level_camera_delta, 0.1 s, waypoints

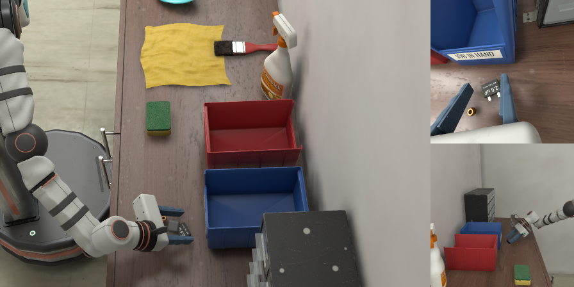R -32 1264 566, 74 62 25, 32 0 -95, 64. Camera 2091, 2 83 55, 100 -3 0

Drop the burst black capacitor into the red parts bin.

R501506500500500500500
